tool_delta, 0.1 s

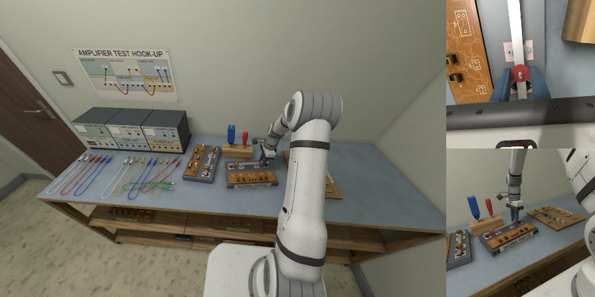R 229 654 584, -14 99 -1, -6 0 100, 27. Base. Camera 717, 0 68 73, 100 0 0

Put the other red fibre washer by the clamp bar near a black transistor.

R500500500500500500515 B500500500
